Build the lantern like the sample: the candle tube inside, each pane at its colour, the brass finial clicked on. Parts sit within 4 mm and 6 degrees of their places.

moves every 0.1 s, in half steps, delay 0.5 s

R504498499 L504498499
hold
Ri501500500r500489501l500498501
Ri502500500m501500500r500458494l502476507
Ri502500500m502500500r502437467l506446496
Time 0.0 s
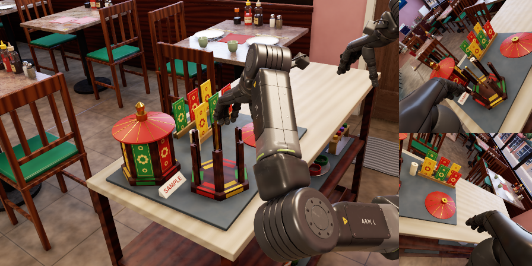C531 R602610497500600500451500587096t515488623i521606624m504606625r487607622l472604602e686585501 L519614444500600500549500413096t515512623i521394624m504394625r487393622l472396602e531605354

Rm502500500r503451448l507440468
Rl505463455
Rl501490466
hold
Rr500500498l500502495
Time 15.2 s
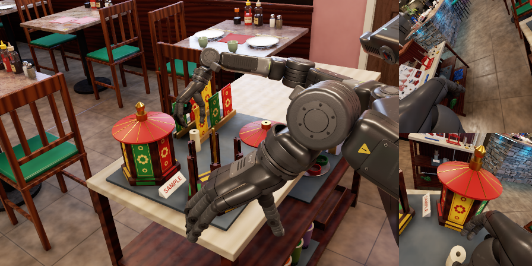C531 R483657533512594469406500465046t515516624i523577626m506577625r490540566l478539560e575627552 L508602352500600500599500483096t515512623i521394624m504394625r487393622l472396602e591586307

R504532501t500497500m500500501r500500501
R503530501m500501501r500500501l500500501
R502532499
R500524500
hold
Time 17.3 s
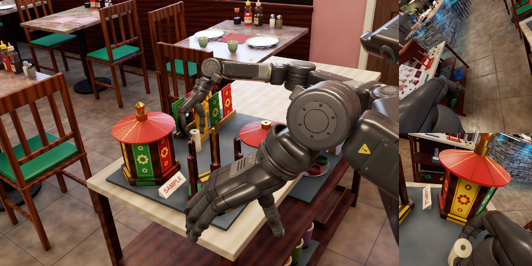C531 R483666533512594469406500465028t515524625i524566626m506567626r490540566l478539560e576631553 L508602352500600500599500483096t515512623i521394624m504394625r487393622l472396602e591586307

R518408447502528499500e528456514
R524406433502536499500r500500497l500500498e532450514
R526406428502538499500t502521494i497488497m499489496l500500498
R526408426502538499500t502522494r500501498
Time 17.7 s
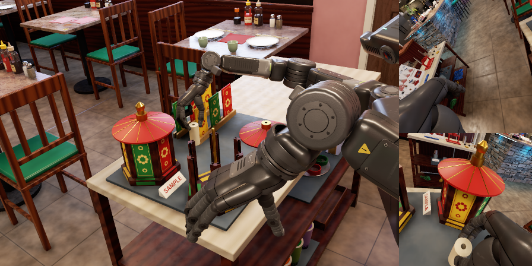C531 R483660533511594469406500466026t515526624i524566626m506567625r490540563l479539557e576628553 L508602352500600500599500483096t515512623i521394624m504394625r487393622l472396602e591586307

R524410426502538499500i498487496l500501499
R525408424502540499500r499501499l500501499
R526408426502540499500
R527410423502540499500m500490496r500501499l500501499
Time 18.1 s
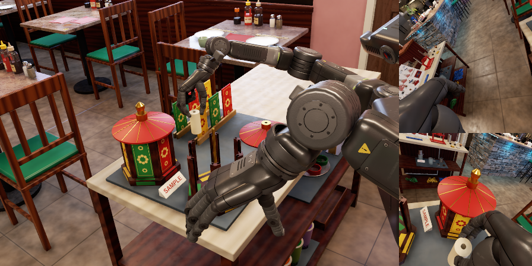C531 R486641523505595469401501485025t515526624i525566626m507567625r491540559l479539554e580620555 L508602352500600500599500483096t515512623i521394624m504394625r487393622l472396602e591585307

R527418419502540499500e479428456
R529430412502540499500e478424448
R530444407502540499500t503523493r499501499l500501499
R532466402502538499500
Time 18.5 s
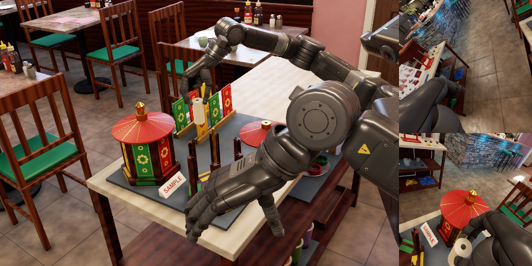C531 R490624508498596471401501510025t515526625i524566626m506566625r490541557l479540552e581610554 L508602352500600500599500483096t515512623i521394624m504394625r487393622l472396602e591585307

R532484402502538499500
R528504414502532499500
R521516438502522499500
R512516468500512500500
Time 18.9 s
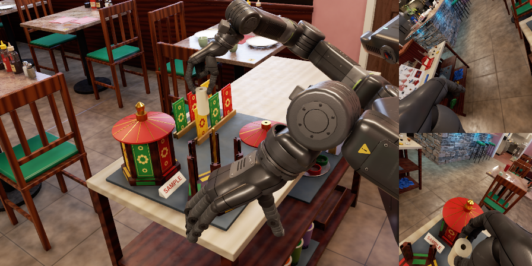C531 R495609492490596474407501537025t515526625i524566626m506566625r490541557l478541551e577597546 L508602352500600500599500483096t515512623i521394624m504394625r487393622l472396602e591585307

hold
hold
hold
hold
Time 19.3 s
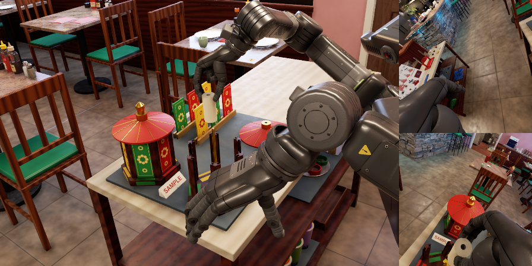C531 R499606476485596478417500555025t515526625i524566626m506566625r490542556l478542551e571587534 L508602351500600500599500483096t515512623i521394624m504394625r487393622l472396602e591585307

R504498501496500501500
R505502503493500504500
R506504504
R504508505
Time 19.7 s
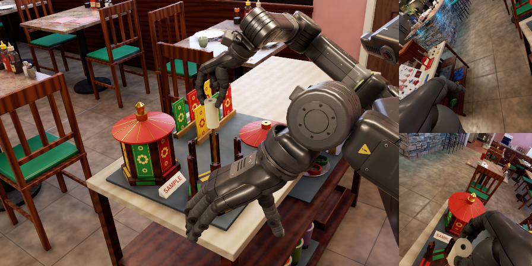C531 R501609472484596479420500560025t515526625i524566626m506566625r490542556l478542551e569586531 L508602352500600500599500483096t515512623i521394624m504394625r487393622l472396602e591585307

R503512501
R503518501
R503512501e504500505
hold
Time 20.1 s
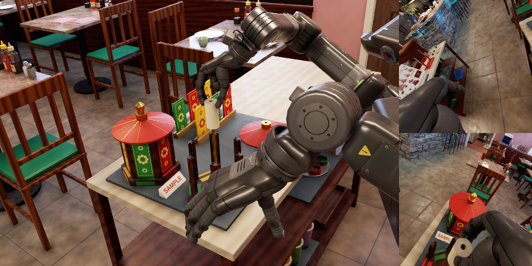C531 R501609472482596476420500560025t515526625i524566626m506566625r490542556l478542551e570587532 L508602351500600500599500483096t515512623i521394624m504394625r487393622l472396602e591585307

hold
hold
hold
hold
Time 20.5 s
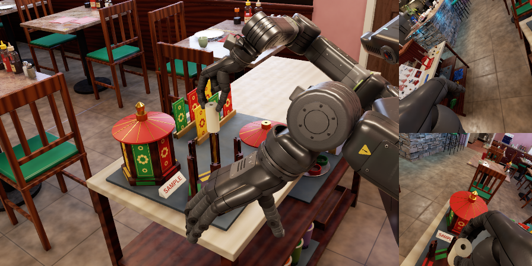C531 R501611472482595476420500560025t515526625i524566626m506566625r490542556l478542551e569588533 L508602352500600500599500483096t515512623i521394624m504394625r487393622l472396602e591585307

hold
R501498504
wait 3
R503526501498500501500
R503556501
R503584503
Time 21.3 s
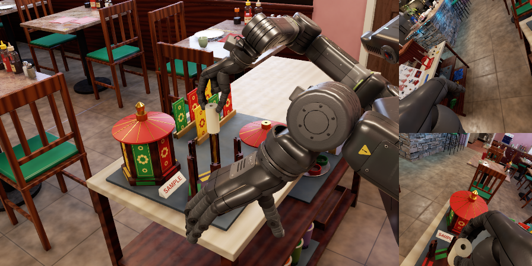C531 R501612472482595476420500560025t515526625i524566626m506566625r490542556l478542551e570588534 L508602352500600500599500483096t515512623i521394624m504394625r487393622l472396602e591585307

R501592504
R501596502e491538516
R502598499e492534513
R503596501
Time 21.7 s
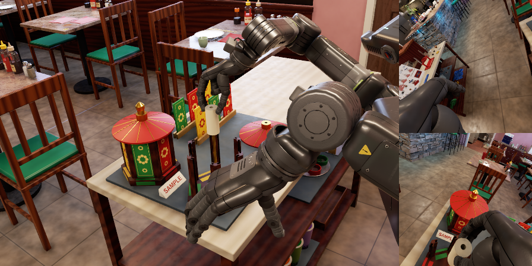C531 R501615472482595476420500560025t515526625i524566626m506566625r490542556l478542551e570588534 L508602351500600500599500483096t515512623i521394624m504394625r487393622l472396602e591585307

R503598503
R503594503
R503588501
R503568501
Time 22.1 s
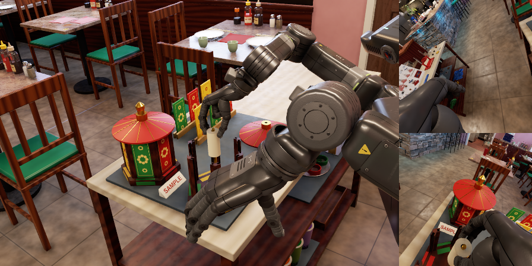C531 R501633472482595475420500560025t515526625i524566625m506566625r490542556l478542551e568596538 L508602352500600500599500483096t515512623i521394624m504394625r487393622l472396602e591585307

R503544501e494518500
R503518501e498506501
R503506501e500498500
hold
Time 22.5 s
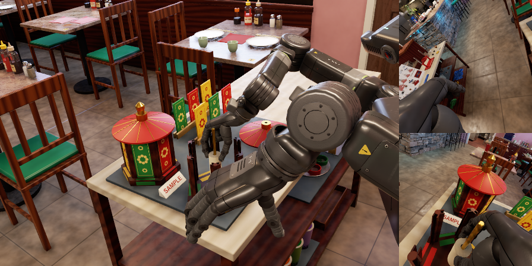C531 R501652472482595475420501560025t515526625i524566625m506566625r490542556l478542551e566604540 L508602352500600500599500483096t515512623i521394624m504394625r487393622l472396602e591585307

hold
hold
R503496501t502512497i499494498m500495498
R503494501t500499500i500499500m500499500
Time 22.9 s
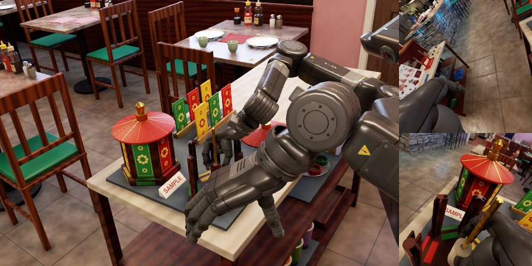C531 R501661472482595475420501560025t515526625i524566625m506566625r490542556l478542551e564609540 L508602352500600500599500483096t515512623i521394624m504394625r487393622l472396602e591586307

Ri500501500m500501500
Rt500499500i500502500m500502500
Rt500499500i500502500m500503500
R503494503t500498500i500503500m500503500
R503474503t500494500i500507500m500506500r500500503l500499503
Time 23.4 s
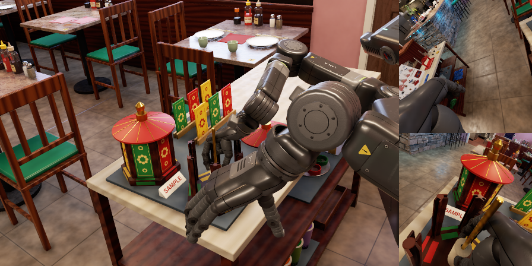C531 R501661472482595475420501560026t516525625i524566625m506566625r490542556l478542551e564609540 L508602352500600500599500483096t515512623i521394624m504394625r487393622l472396602e591586307

R503450501t500496500r500499503
R501430502i499504500r500498507l501498506
R503422501r500499505l500499503
R503420501r500500504l500500503e513460494
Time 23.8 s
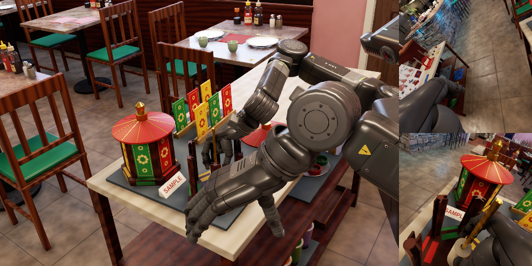C531 R501660472482595475420500560030t515523625i524568626m506569625r490542556l478542551e564608540 L508602352500600500599500483096t515512623i521394624m504394625r487393622l472396602e591586307

R503420503r500500502l500500502
R503422508r500500502
R505426520502500499500r500500502l501500501
R512448555506500498500l501500501
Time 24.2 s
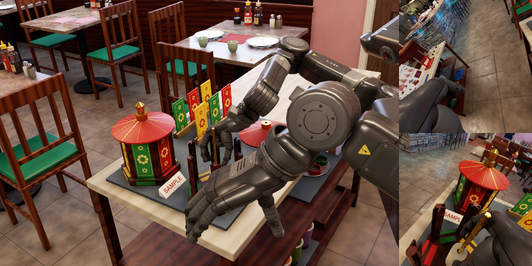C531 R501653472482595475420500560041t515519625i524575626m506574625r490541560l478540554e565605540 L508602352500600500599500483096t515512623i521394624m504394625r487393622l472396602e591586307

R518468591509498497500e552500548
R525488616511498496500l500499501e565512560
R526494620511498496500e569516559
R525498618511500496500
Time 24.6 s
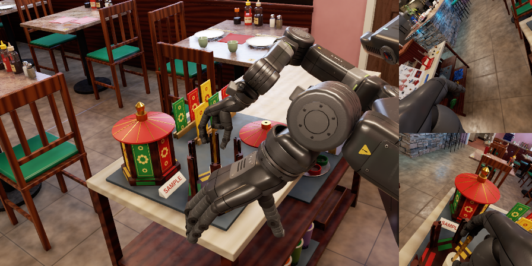C531 R501638472482595475420500560041t515518625i523575626m506575625r490540564l478540558e568598539 L508602351500600500599500483096t515512623i521394624m504394625r487393622l472396602e591586307

R521498618511498496500l501500500
R513502618513498495500
R502506618513498495500
R484514615513500495500e535522522
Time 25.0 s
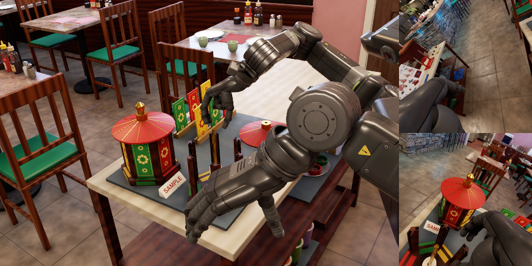C531 R504630487484597480419499559041t515518625i523575626m506575625r490540566l478540559e577598546 L508602352500600500599500483096t515512623i521394624m504394625r487393622l472396602e591585307

R468520612513500495500e522516514
R451526603513500495500
R441528594513498495500
R438534584511498496500
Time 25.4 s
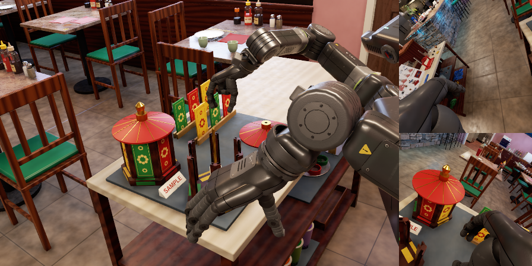C531 R508630510487598488419497558041t515518625i523575626m506575625r490540566l479539559e589603556 L508602352500600500599500483096t515512623i521394624m504394625r487393622l472396602e591585307

R440536578512500498500
R451536561510500499500
R464534544
R481522524
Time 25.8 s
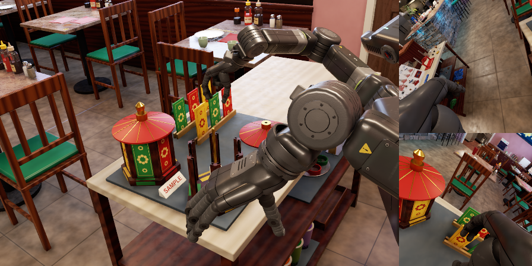C531 R503634532491599496418495557042t515518625i523575626m506575625r490540566l479539559e594607559 L508601352500600500599500483096t515512623i521394624m504394625r487393622l472396602e591585307

R494508508503500501500
hold
hold
hold
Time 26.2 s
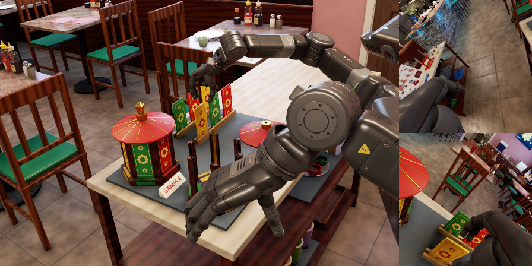C531 R492641548494600503417493556041t515518625i523575626m506575625r490540566l479539559e589610558 L508602352500600500599500483096t515512623i521394624m504394625r487393622l472396602e591585307

hold
hold
R501498497
hold
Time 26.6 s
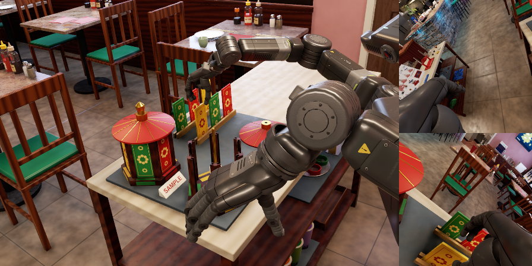C531 R489644551494600505417492556041t515518625i523575626m506575625r490540566l479539559e588611558 L508602352500600500599500483096t515512623i521394624m504394625r487393622l472396602e591585307

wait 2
R502510499t500504500i500496500m500497500
R501524497t500506500i500494500m500495500
R502534499t500506500i500494500m500495500
R502532499498500501500t500505500i500494500m500495500e504506505
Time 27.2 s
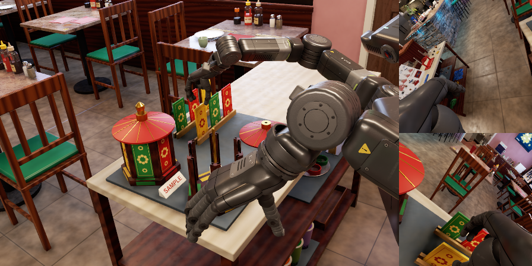C531 R489644551494600505417492556041t515518625i523575626m506575625r490540566l479539559e588611558 L508602352500600500599500483096t515512623i521394624m504394625r487393622l472396602e591585307

R502520499t500505500i500494500m500495500
R502506499t500505500i500494500m500495500
Rt500505500i500494500m500495500
Rt499505500i500494500m500495500
Rt499506500i500494500m500495500
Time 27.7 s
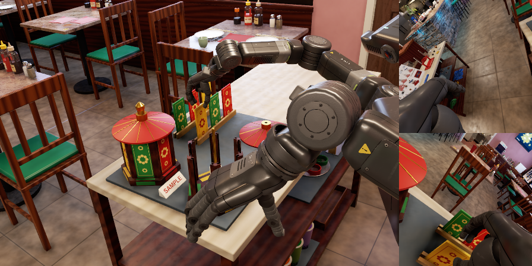C531 R489648550494600505417492556031t515523625i523570626m506570625r490540566l479539559e588613558 L508602352500600500599500483096t515512623i521394624m504394625r487393622l472396602e591585307

Rt500506500i500494500m500495500
Rt500506500i500493500m500495500
Rt500506500i500494500m500494500
Rt500506499m500494499
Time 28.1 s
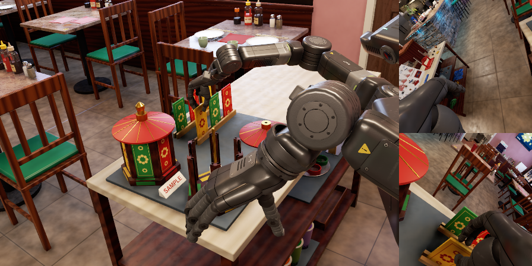C531 R489651550493600504417492556019t516529625i523562626m506564625r490540566l479539559e588613558 L508602352500600500599500483096t515512623i521394624m504394625r487393622l472396602e591585307

Rt500503499m500497500
Rt502521492i497487495m500493496r500500499l500500499
Rt505538480i494479490m499485490r500500497l500500497
Rt508548468i492474485m498479485
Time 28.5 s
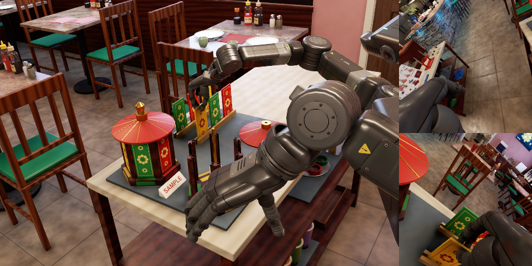C531 R489651550493600504417492556005t515536625i524555626m506558626r490540566l479539559e588613558 L508602352500600500599500483096t515512623i521394624m504394625r487393622l472396602e591585307

R502492499t508547469i492474486m499480487r500500497l501501497
R502472499r500500497
R503448497m499480487l501501498
R503432478500504500500i492473485r500500497l500500498
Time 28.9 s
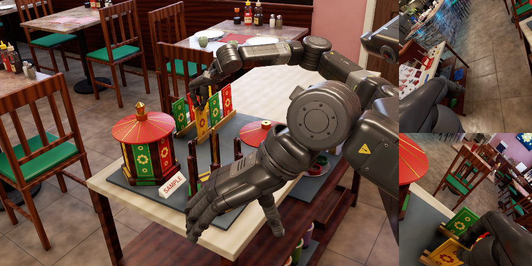C531 R489651550493600504417492556000t515538625i525552626m506553625r490540565l479539559e588613558 L508602352500600500599500483096t515512623i521394624m504394625r487393622l472396602e591585307

R505426454502510499500
R506428424503516501500r500501497l500500498
R507430403503520501500e461450460
R508434392503522501500e455442450
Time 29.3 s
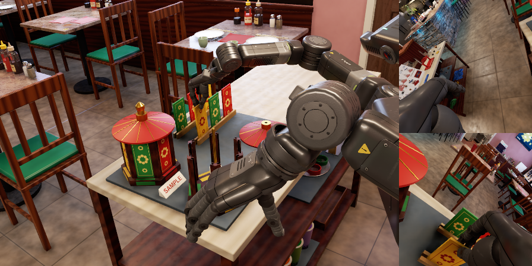C531 R489649550493600504417492556000t515540624i524552626m506553625r490540561l479540555e588613558 L508602352500600500599500483096t515512623i521394624m504394625r487393622l472396602e591585307

R509436389503522501500r500501498l500501499
R509438389503522501500
R508440392503522501500
R508438392503522501500r500502499l500501499
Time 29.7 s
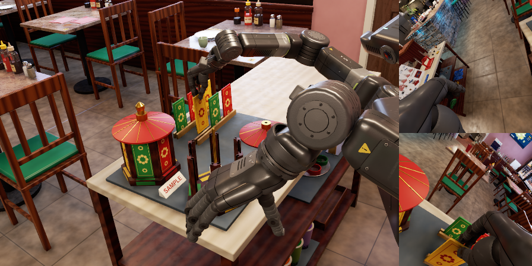C531 R490635540493600505422491562000t515540624i524552626m506553625r490541558l478540553e584607555 L508602352500600500599500483096t515512623i521394624m504394625r487393622l472396602e591585307

R508440392501522502500e461438410
R508440392501522504500e478420398
R510446399503520503500e492414391
R509462415503518501500e496434402
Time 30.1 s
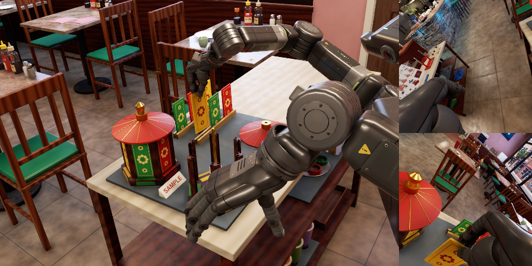C531 R490623519493599508432489572000t515540624i524552626m506553625r490542556l478541551e575597544 L508602352500600500599500483096t515512623i521394624m504394625r487393622l472396602e591585307

R507480434500514500500e497456423
R503492465500508500500e498478456
R503498490
hold
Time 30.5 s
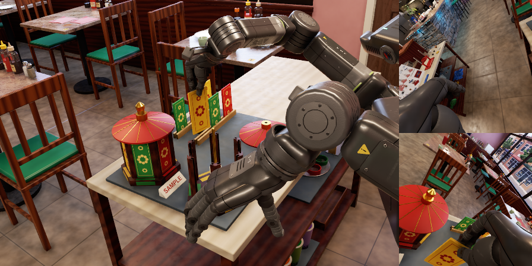C531 R491612498493599511444487582000t515540624i524552626m506553625r490543555l478542551e567585527 L508602352500600500599500483096t515512623i521394624m504394625r487393622l472396602e591585307

hold
hold
hold
R502498499497504503500
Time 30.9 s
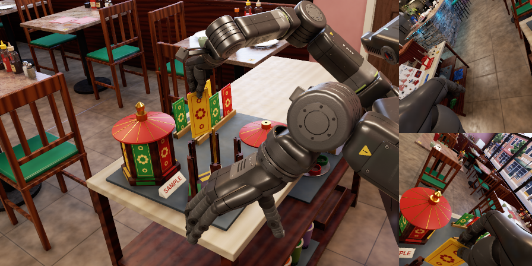C531 R492609486493599512450486586000t515540624i524552626m506553625r490543555l478542551e566575512 L508602351500600500599500483096t515512623i521394624m504394625r487393622l472396602e591585307

R503500501495508504500e504492492
R503504503
R503508503e508490493
R503514501e503496497
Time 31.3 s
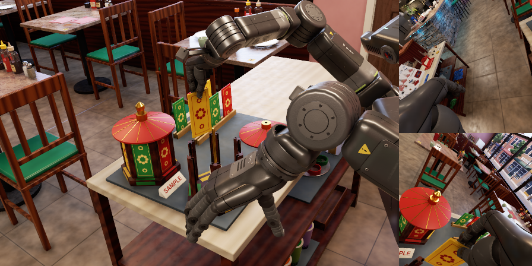C531 R492609486493599512450486586000t515540624i524552626m506553625r490543555l478542551e566575512 L508602352500600500599500483096t515512623i521394624m504394625r487393622l472396602e591585307

R503516501
R503512501
hold
hold
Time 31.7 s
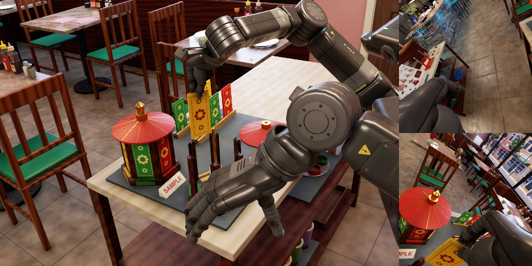C531 R492609486492599510454487588000t515540624i524552626m506553625r490543555l478542551e567574511 L508602352500600500599500483096t515512623i521394624m504394625r487393622l472396602e591585307

Rt508545470i491472484
hold
hold
hold
